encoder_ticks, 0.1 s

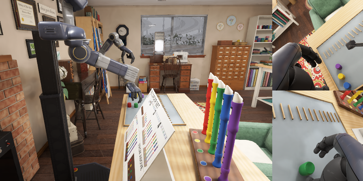R joints -8 64 -92 71 42 -109 139, 450 14 64, 0 0 -100, 50 -86 0, 52, tips 15 13 124, 24 81 125, 6 80 125, -10 40 66, -21 39 60. L joints 61 68 -49 115 69 -101 16, 444 249 328, -1 0 -100, -94 34 0, 50, tips 15 -15 124, 23 -79 126, 7 -79 125, -10 -41 66, -21 -39 59. Torso joints 675. Base. Camera 128 -1125 496, 26 92 -29, 96 -27 -1
1957,2779,999,2855,2530,809,3634,52,15,13,124,24,81,125,6,80,125,-10,40,66,-21,39,60,2739,2822,1496,3354,2838,903,2233,50,15,-15,124,23,-79,126,7,-79,125,-10,-41,66,-21,-39,59,675,0,0,2048

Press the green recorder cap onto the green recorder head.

1955,2772,996,2848,2524,817,3635,45,15,18,124,24,76,125,6,75,125,-10,40,66,-21,39,60,2739,2822,1496,3354,2838,903,2233,49,15,-15,124,23,-80,126,7,-79,125,-10,-40,65,-21,-39,59,675,0,0,2048
